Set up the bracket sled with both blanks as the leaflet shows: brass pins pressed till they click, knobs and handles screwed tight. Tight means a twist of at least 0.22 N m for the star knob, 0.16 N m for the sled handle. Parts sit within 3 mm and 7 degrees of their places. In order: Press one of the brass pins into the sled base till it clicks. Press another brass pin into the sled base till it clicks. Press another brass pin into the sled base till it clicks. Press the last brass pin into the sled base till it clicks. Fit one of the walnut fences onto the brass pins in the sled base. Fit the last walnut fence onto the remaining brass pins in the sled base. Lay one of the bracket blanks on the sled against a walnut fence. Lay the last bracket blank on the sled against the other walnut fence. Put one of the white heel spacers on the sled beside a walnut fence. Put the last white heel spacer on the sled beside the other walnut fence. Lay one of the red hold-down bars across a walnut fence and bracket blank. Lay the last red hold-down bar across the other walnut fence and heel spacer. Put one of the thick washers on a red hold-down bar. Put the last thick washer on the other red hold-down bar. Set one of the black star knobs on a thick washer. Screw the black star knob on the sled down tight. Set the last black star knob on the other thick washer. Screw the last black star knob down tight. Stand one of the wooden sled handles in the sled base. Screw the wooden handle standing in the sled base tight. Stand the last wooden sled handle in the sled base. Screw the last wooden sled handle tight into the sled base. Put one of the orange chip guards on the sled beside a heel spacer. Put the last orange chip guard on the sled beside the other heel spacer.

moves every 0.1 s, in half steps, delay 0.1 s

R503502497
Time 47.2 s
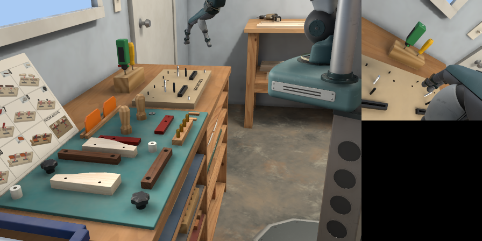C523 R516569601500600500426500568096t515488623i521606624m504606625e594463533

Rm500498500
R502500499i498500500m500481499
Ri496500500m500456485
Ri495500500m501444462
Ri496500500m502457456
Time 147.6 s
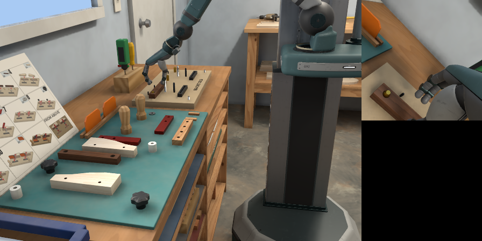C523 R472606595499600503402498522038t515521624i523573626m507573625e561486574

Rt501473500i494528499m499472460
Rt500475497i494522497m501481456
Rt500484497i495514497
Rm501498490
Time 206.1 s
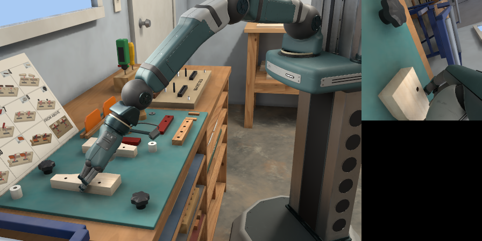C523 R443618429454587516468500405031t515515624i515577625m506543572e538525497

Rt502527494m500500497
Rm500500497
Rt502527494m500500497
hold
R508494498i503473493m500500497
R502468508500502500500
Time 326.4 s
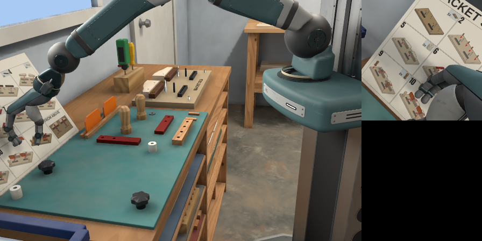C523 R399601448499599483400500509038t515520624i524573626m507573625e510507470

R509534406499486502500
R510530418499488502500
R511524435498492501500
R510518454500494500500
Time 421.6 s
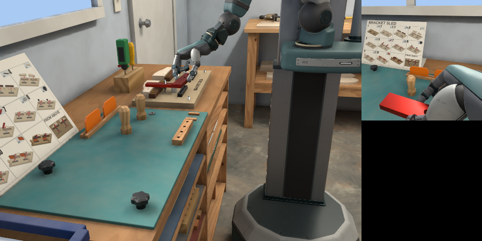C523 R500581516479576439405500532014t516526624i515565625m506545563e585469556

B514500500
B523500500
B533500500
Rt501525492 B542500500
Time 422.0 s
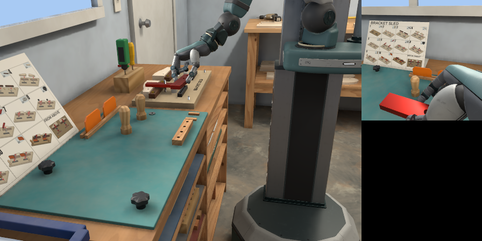C523 R500580513479576439405500532014t516526624i515565625m506545563e581470550

B549500500
B554500501
B560500501
B564500500
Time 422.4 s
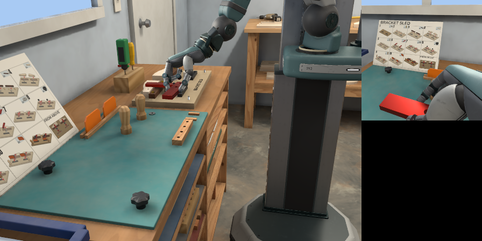C523 R494581490479577439405500532014t515526624i515565625m506545563e576471529

B569500498
B568500501
B568500501
B566500501
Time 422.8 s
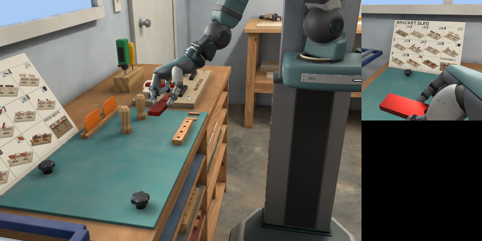C523 R486582461480577439405500532014t515526624i515565625m506545563e569470501

B562500502
B558500501
B552500501
B545500501
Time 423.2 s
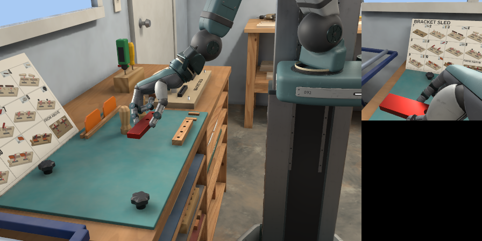C523 R478582434480577439405501531014t515526624i515565625m506545563e566468476

B537500501
B529500500
B520500500
B510500500
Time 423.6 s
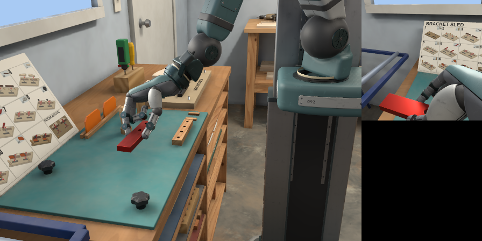C523 R475582418480577439405500531014t515526624i515565625m506545563e563468460

B503500498
B500500493
B499500486
B499500480
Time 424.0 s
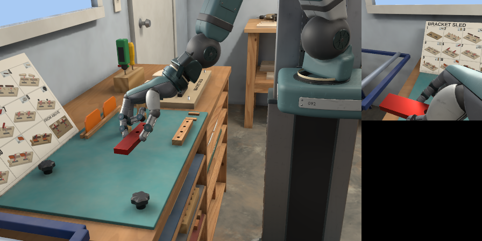C523 R474581416479577439405500532014t515526624i515565625m506545563e562468457

B500500473
R509500481 B500500466
B500500460
B500500455
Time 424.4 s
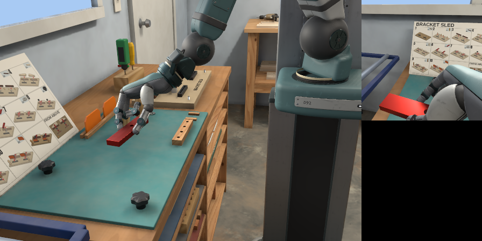C523 R469581427475577441408500539014t515526624i515565625m506545563e560468460

B500500449
R509500479 B500500444
B500500440
B500500435
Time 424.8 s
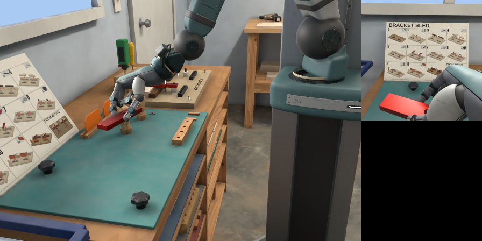C523 R462581448466577446415500553014t515526624i515565625m506545563e557468467

B500500431
R503500481 B500500427
B500500424
B500500421
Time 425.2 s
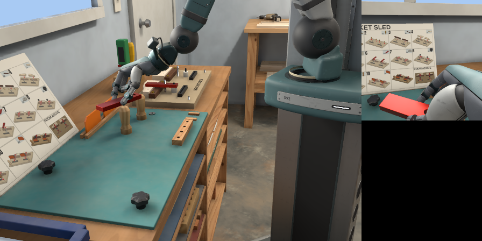C523 R457582477455577454428500570014t515526624i515565625m506545563e554468476

B500500419
R500500479 B500500418
B500500417
B500500416
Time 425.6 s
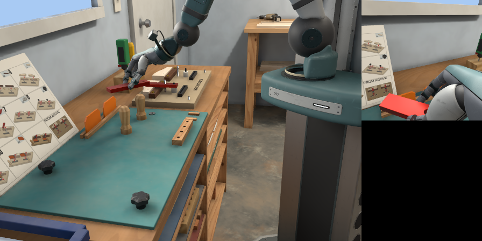C523 R458582508447577465445500583014t515526624i515565625m506545563e553468488

B500500416
B500500416
B500500418
B500500420
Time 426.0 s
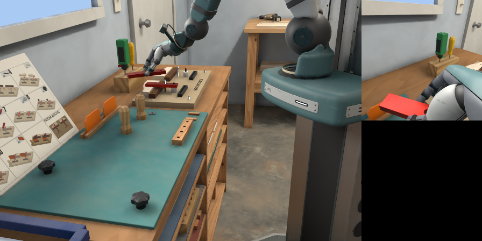C523 R471582548439577481471500596014t515526624i515565625m506545563e555468500

B499500420
B499500423
B499500426
B500499431
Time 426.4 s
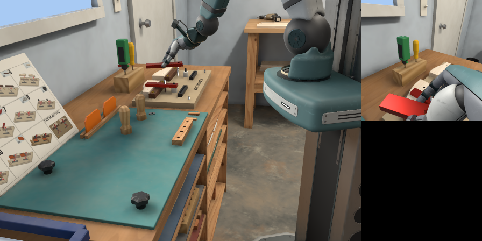C523 R484580567437577497492498600014t515526624i515565625m506545563e559469511

R516494498 B501499437
B501499442
B500500447
B499500452
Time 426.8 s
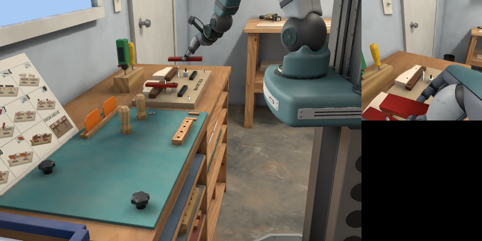C523 R506581594437577511516499599014t515526624i515565625m506545563e565469519

R519498503 B499500456
B500500462
Rt502526491i504476492 B501500469
R519500507 B501500475
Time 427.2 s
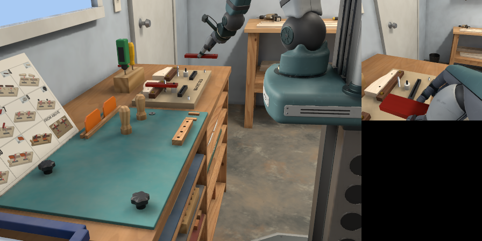C523 R521582606439577519528499596014t515526624i515565625m506545563e570469524

B500500482
B500500488
R518500505i505474490
hold
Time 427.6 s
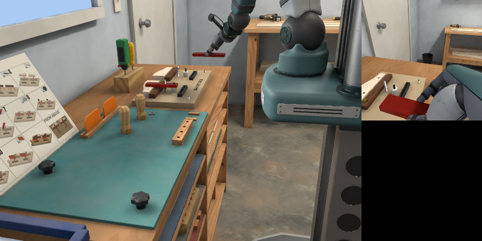C523 R528581610440577522534499594013t515527624i515566626m506545563e572469525

hold
hold
Rt506524492
Rt507521493i499477491
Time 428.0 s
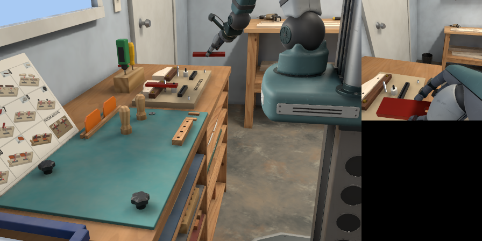C523 R528581610440577522534499594013t512527624i520565626m506545563e572469525

Rt507519494i498479493
Rt506518494i499481493
Rt504518495i501482494
Rt502517495i503483495
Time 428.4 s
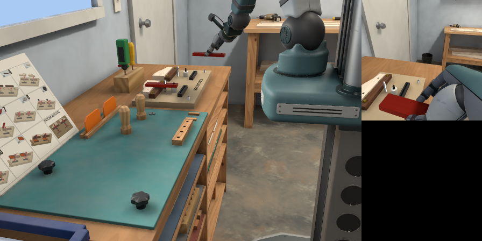C523 R528581610440577522534499594014t517526624i515565626m506545563e572469525

R517502510t501516495i502484495
R502510531500498500500
R486518554498496501500t501516496
R473526568498494501500
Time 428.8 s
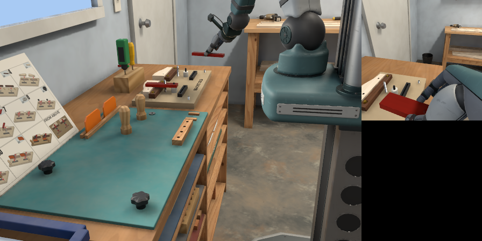C523 R527582611440577522534499594014t517526624i515565626m506545563e571470527

R467528576500494500500
R464528579500494500500
R461528577500494500500
R459528576501494502500t500515496
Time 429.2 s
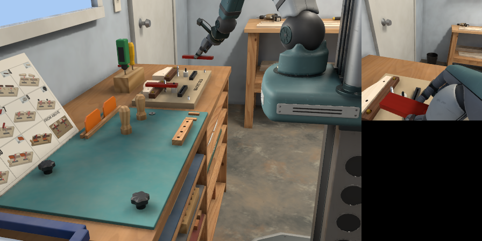C523 R517587625440578519531500595014t517526624i515565626m506545563e565479539

R459526576501496502500
R461526575498496501500
R460526571498494501500
R464522564
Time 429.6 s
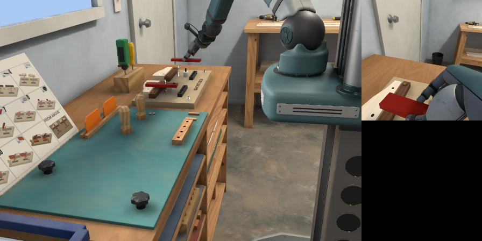C523 R503595643440578516527501596014t517526624i515565626m506545563e558491549

R472520556501496502500
R481516545
R489510534501496502500
R502504520
